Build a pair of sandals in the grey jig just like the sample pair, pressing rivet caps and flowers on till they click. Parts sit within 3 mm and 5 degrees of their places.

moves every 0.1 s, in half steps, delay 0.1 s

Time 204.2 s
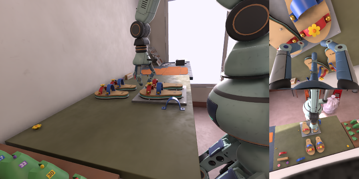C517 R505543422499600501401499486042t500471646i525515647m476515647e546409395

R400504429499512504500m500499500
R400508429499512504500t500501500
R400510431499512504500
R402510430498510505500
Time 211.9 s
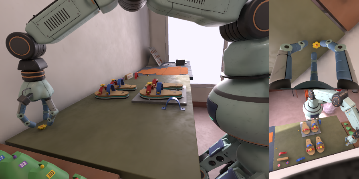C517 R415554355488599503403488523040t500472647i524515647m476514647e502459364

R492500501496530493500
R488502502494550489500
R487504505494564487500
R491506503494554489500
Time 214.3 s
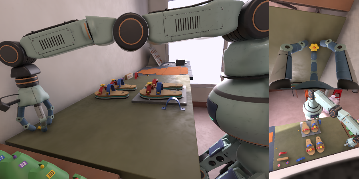C517 R411559356500600500425500567039t500473647i524513647m476514647e498490363

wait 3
Rt500502500i498499500m503499500
Rt500505500i495498500m505498500
Rt500505500m505497500
Rt500505500i495497500m505497500
Rt500502499i498498499m502498499
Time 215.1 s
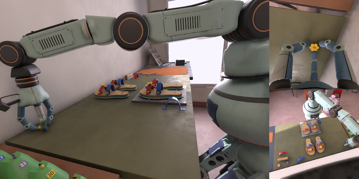C517 R411559356500600500425500567029t500478647i520512647m481511647e498489363

Rt500504499i495497498m505497498
hold
hold
hold
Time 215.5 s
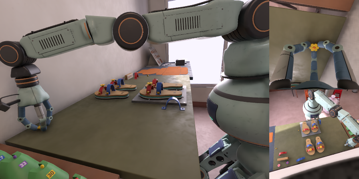C517 R411559356500600500425500567024t500480646i518510646m483510646e498489363

R500492500
R501484502
R509482508t500503499
R520482516500504500500
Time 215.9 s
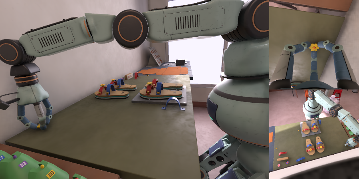C517 R412557356500600500425500566024t500480646i518510646m483510646e498482364

R540480531500508500500
R557480544500510500500
R574480557499512498500
R588482567499514498500
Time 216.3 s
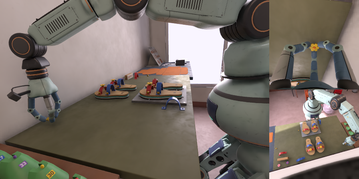C517 R419553363499600500429499570024t500480646i518510646m483510646e501461368

R597484573499514498500
R596484571499514498500
R597484573501516497500
R597484573501516497500
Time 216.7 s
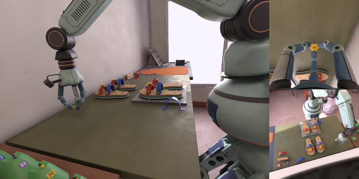C517 R439549378499600500436500577024t500480646i518510646m483510646e511438377

R594486569499514498500
R594486571499514498500
R594486571501516497500
R594486571501516497500
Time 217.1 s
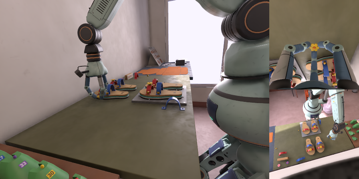C517 R463546396499600500447500585024t500480646i518510646m483510646e526422386

R594486571499516498500
R595486573499516498500
R595486573501514497500
R594488571501514497500
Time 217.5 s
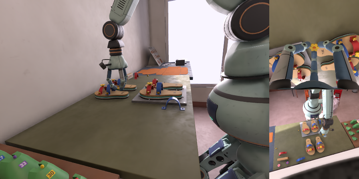C517 R484543412499600499458500591024t500480646i518510646m483510646e538413392

R592488570501516497500
R592490572501516497500
R592490572499514498500
R592490572500514500500
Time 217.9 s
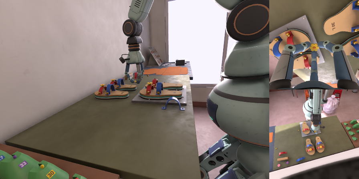C517 R504540427500600499469501595024t500480646i518510646m483510646e548408397

R586494566502514499500
R575496559501512497500
R555496543501508497500
R534498524501506497500
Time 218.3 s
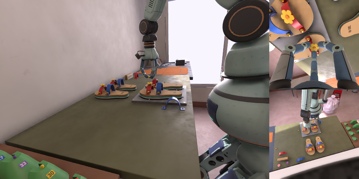C517 R522539441500600499478501598024t500480646i518510646m483510646e555406401

R515500512
hold
hold
R500500500
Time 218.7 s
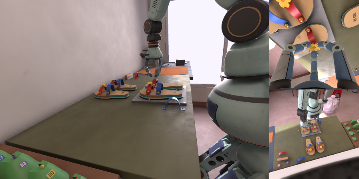C517 R525538443500600500480500598024t500480646i518510646m483510646e555406402

hold
R500506500497500499500
R498512501492500496500
R498512501
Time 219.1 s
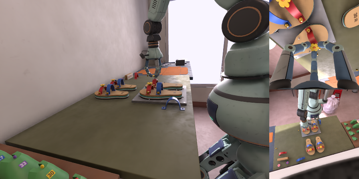C517 R525539443501600498480502598024t500480646i518510646m483510646e555407402

R500510500497500499500
R499508498
R500506500
R500504500
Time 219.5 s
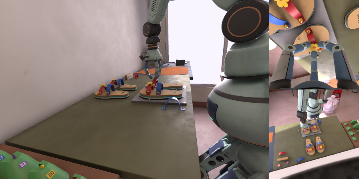C517 R525542443502600496480504598024t500480646i518510646m483510646e553409405

R500502500
Ri498497499m503499499
hold
Ri498498499
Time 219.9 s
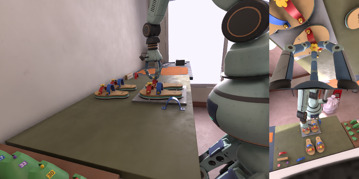C517 R525542443502600496480504598024t500480646i518510646m483510646e553409405

Rt500501500i499500500m501499500
Rt500499500i500501500m499500500
Rt500497500i502502500m497501500
hold
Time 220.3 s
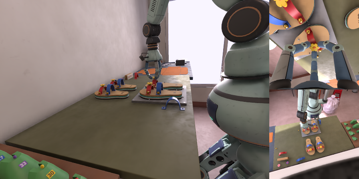C517 R525542443502600496480504598026t500479647i519511646m482511646e553409405

hold
Rt500499500
R500496500t500499500m499501500
R500490500t500499500i501500500
R500486500
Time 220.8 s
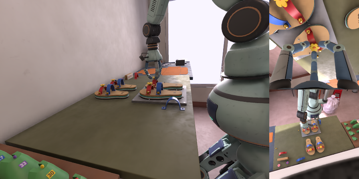C517 R525542443502600496480504598030t500477646i520512646m480511646e553409405

R500488500503500501500m499500500
R500490500505500502500
R500492500506502504500
R502496499
